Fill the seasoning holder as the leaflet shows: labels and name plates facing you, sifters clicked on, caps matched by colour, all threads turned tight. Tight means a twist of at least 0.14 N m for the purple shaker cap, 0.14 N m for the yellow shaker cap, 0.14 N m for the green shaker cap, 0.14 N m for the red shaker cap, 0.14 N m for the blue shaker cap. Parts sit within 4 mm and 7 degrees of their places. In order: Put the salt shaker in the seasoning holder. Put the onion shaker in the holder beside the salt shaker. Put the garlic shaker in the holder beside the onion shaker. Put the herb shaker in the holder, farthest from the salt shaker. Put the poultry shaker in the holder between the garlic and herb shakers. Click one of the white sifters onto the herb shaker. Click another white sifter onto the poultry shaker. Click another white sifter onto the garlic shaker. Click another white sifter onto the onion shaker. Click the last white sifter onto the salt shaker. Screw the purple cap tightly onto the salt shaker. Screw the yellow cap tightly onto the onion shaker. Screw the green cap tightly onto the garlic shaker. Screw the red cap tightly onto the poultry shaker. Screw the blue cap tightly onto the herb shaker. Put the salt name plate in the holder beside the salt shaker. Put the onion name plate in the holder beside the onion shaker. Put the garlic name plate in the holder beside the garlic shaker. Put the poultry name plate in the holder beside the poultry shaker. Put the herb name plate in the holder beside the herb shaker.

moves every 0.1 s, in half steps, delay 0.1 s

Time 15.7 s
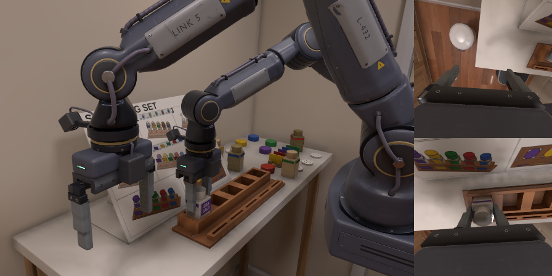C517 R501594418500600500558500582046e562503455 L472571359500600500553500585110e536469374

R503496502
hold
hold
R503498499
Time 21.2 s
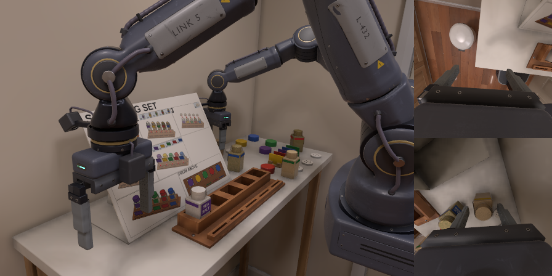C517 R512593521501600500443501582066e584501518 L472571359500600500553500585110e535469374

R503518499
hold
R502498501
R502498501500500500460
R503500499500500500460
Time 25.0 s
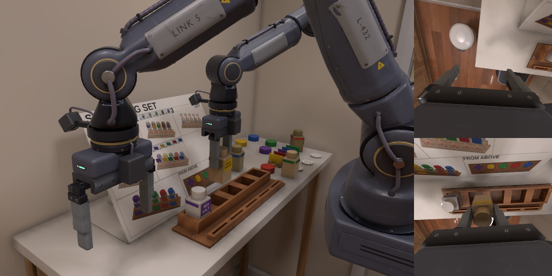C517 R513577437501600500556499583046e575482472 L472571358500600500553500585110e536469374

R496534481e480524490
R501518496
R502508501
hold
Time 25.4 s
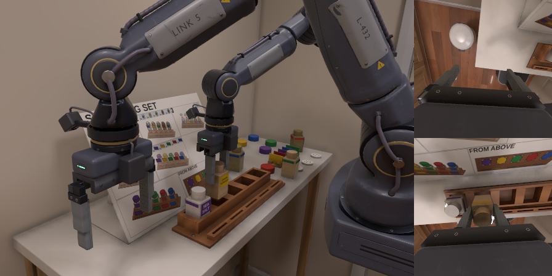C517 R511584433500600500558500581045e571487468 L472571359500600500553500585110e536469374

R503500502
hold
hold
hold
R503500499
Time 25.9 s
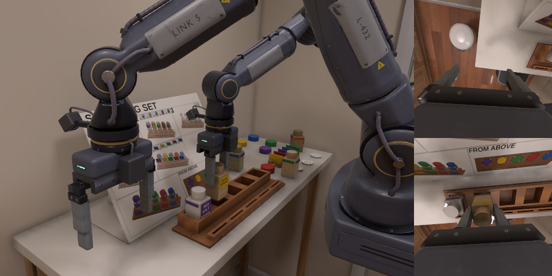C517 R511584434500600500558500581045e571487468 L472571359500600500553500585110e536469374

R503504499
R503508499
R503510502
R503510502
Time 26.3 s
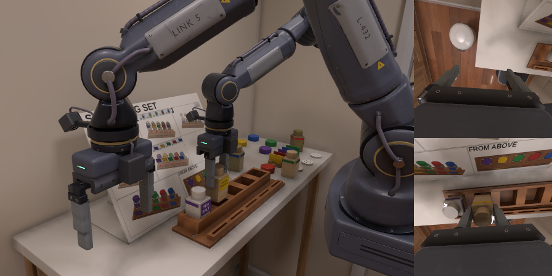C517 R511586433500600500558500581045e570488468 L472571359500600500553500585110e536469374

R502510501
R503510499
R503508499
R503508502
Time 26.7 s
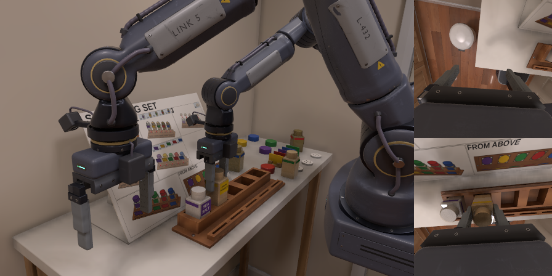C517 R511589433500600500558500581046e569489468 L472571359500600500553500585110e536469374

R502508501
R502510501
R503510499
R504510501
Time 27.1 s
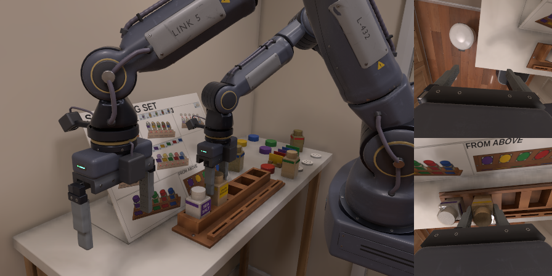C517 R511591433500600500558500581046e569490467 L472571359500600500553500585110e536469374

R504508501
R502508501
R502508501
R502508501
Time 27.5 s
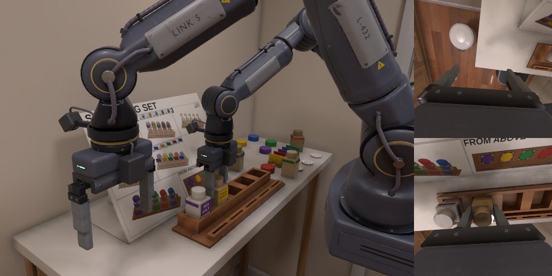C517 R511594433501600500558500581046e568491467 L472571359500600500553500585110e536469374

R503508499
R503506499
R503498499
hold
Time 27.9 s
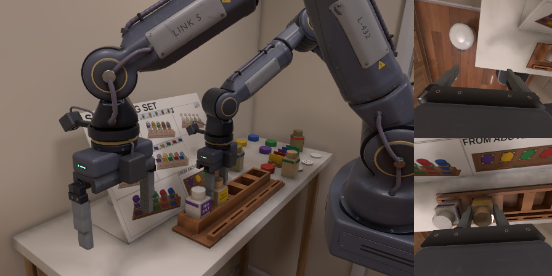C517 R511594433500600500558500581046e567492467 L472571359500600500553500585110e536469374

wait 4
R504498501500500500513
hold
R502498501
hold
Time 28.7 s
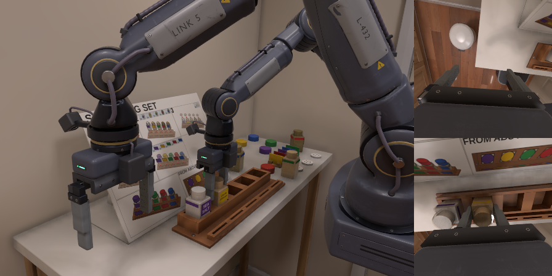C517 R512594433500600500558500581045e568492467 L472571359500600500553500585110e536469374

hold
hold
R504482501
R503450499
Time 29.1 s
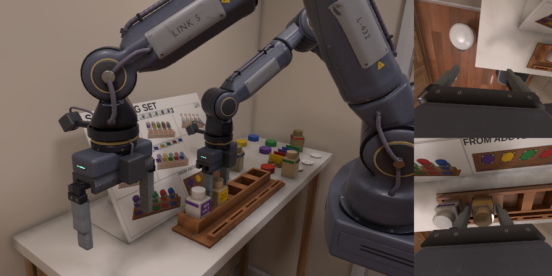C517 R511594433500600500558500581059e567492467 L472571359500600500553500585110e536469374

R507422504500502500500
R516408513500506500500
R534422532500518500500
R557458556500532500500
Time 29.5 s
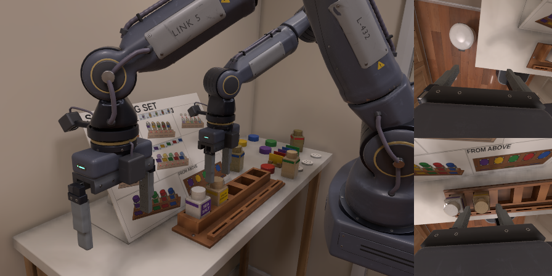C517 R513580434500600500560500580059e573484469 L472571358500600500553500585110e536469374

R573486574500544500508
R580496578500552500500
R580498576500556500500
R576498574500560500500
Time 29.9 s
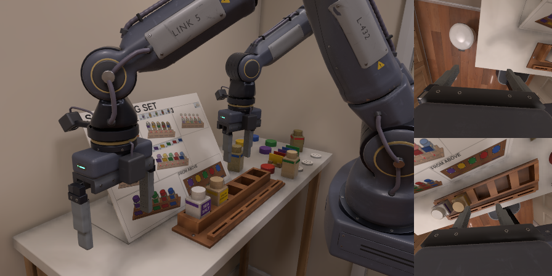C517 R527574449500600500581500558059e586472477 L472571359500600500553500585110e536469374

R575498575501564498500e560468529
R577498576501566498500
R578498577500566500500
R578498575500564500500
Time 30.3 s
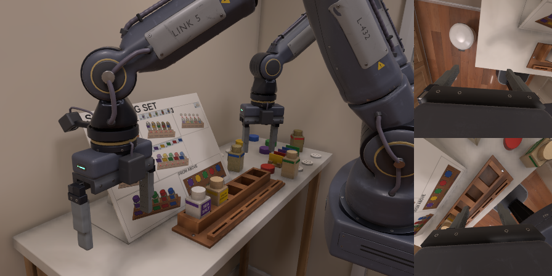C517 R543574465500600500599500513067e600464483 L472571359500600500553500585110e536469374

R576500574501560498500
R577500576501558498500
R577498576500552500500
R578498575500546500500
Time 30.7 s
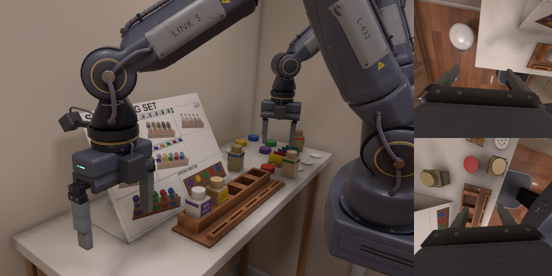C517 R560574482500600500594500467067e614459487 L472571359500600500553500585110e535469374

R567510565500534500500
R547528545501518498500
R529532526501506498500
R512522510
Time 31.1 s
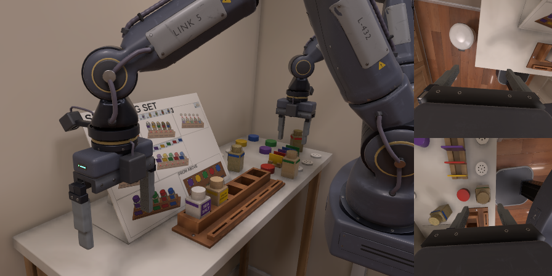C517 R573577495500600500583500444067e623458490 L472571359500600500553500585110e535469374

R503510502
hold
hold
hold
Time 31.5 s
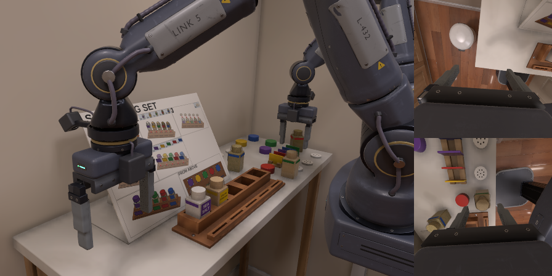C517 R575580497500600500582500443067e621459491 L472571359500600500553500585110e535469374

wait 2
R501520498
R500542500
R502556501
R502556501
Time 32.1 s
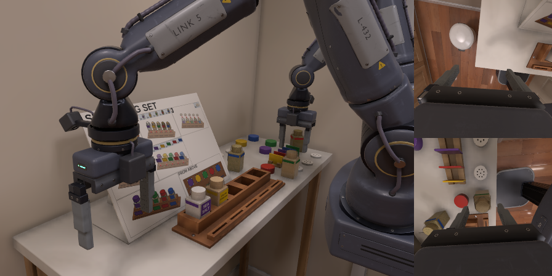C517 R574585497500600500582500443067e616460492 L472571359500600500553500585110e536469374

R503550499
R503538499
R503520499
hold
